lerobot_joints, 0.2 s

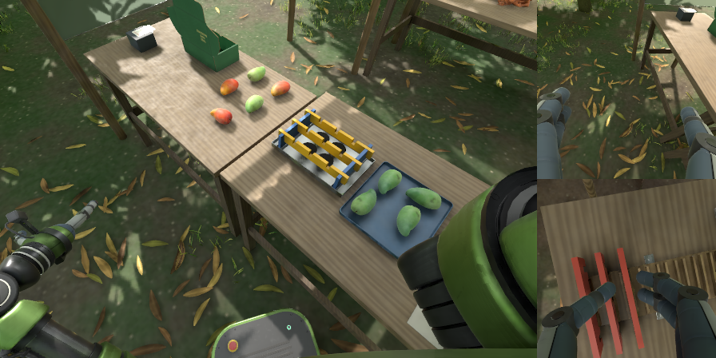R joints 90 49 50 -1 -60 150, 31 -949 139, -34 -4 -94, -38 92 10, 24, tips 0 -21 145, 12 20 147, -12 20 147. L joints 41 -10 140 56 -91 69, 471 384 245, 77 28 -57, 34 -94 0, 126, tips 0 75 145, 12 -74 147, -12 -74 147. Torso joints 665. Base. Head -16 57. Camera 99 -22 808, 53 -15 -84, -27 -96 0
{"right_j1.pos": 90.1, "right_j2.pos": 49.2, "right_j3.pos": 49.7, "right_j4.pos": -0.9, "right_j5.pos": -60.5, "right_j6.pos": 149.6, "right_grip.pos": 19, "right_thumb_x.pos": 0.0, "right_thumb_y.pos": -21.3, "right_thumb_z.pos": 145.5, "right_index_x.pos": 11.5, "right_index_y.pos": 20.2, "right_index_z.pos": 146.9, "right_middle_x.pos": -11.5, "right_middle_y.pos": 20.1, "right_middle_z.pos": 146.5, "left_j1.pos": 41.0, "left_j2.pos": -10.3, "left_j3.pos": 140.3, "left_j4.pos": 55.5, "left_j5.pos": -90.7, "left_j6.pos": 69.4, "left_grip.pos": 100, "left_thumb_x.pos": 0.0, "left_thumb_y.pos": 75.2, "left_thumb_z.pos": 145.4, "left_index_x.pos": 11.5, "left_index_y.pos": -74.1, "left_index_z.pos": 146.5, "left_middle_x.pos": -11.5, "left_middle_y.pos": -74.1, "left_middle_z.pos": 146.5, "t1.pos": 665.3, "forward.pos": 0.0, "left.pos": 0.0, "turn_left.pos": 0.0, "pan.pos": -15.7, "tilt.pos": 56.8}

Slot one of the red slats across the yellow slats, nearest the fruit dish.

{"right_j1.pos": 92.0, "right_j2.pos": 45.8, "right_j3.pos": 51.2, "right_j4.pos": 6.8, "right_j5.pos": -56.9, "right_j6.pos": 143.3, "right_grip.pos": 19, "right_thumb_x.pos": 0.0, "right_thumb_y.pos": -20.9, "right_thumb_z.pos": 145.6, "right_index_x.pos": 11.5, "right_index_y.pos": 20.3, "right_index_z.pos": 146.9, "right_middle_x.pos": -11.5, "right_middle_y.pos": 20.2, "right_middle_z.pos": 146.5, "left_j1.pos": 41.0, "left_j2.pos": -10.3, "left_j3.pos": 140.3, "left_j4.pos": 55.5, "left_j5.pos": -90.7, "left_j6.pos": 69.4, "left_grip.pos": 100, "left_thumb_x.pos": 0.0, "left_thumb_y.pos": 75.2, "left_thumb_z.pos": 145.4, "left_index_x.pos": 11.5, "left_index_y.pos": -74.1, "left_index_z.pos": 146.5, "left_middle_x.pos": -11.5, "left_middle_y.pos": -74.1, "left_middle_z.pos": 146.5, "t1.pos": 665.3, "forward.pos": 0.0, "left.pos": 0.0, "turn_left.pos": 0.0, "pan.pos": -15.6, "tilt.pos": 56.8}
